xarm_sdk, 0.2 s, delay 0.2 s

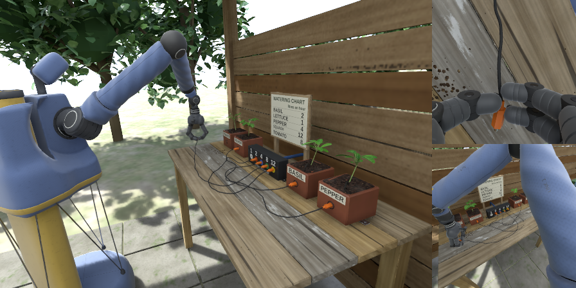R 670 -488 97, -1 1 -100, -24 97 1, 0, tips 0 -14 158, 15 6 159, -15 11 160. Base. Camera -627 -1304 524, 85 44 -29, 44 -89 -7
arm.set_servo_cartesian([670.4, -488.3, 96.9, 179.3, -0.5, -166.3])
arm.set_gripper_position(2)
arm.move_thumb(0.0, -14.5, 158.1)
arm.move_index(15.2, 5.5, 159.4)
arm.move_middle(-15.2, 11.3, 160.3)
base.move(0.0, 0.0, 0.0)

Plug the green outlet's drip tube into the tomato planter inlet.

arm.set_servo_cartesian([714.1, -515.6, 96.1, 180.1, -0.4, -184.7])
arm.set_gripper_position(0)
arm.move_thumb(0.0, -12.2, 156.9)
arm.move_index(15.2, 4.1, 158.6)
arm.move_middle(-15.2, 8.5, 158.7)
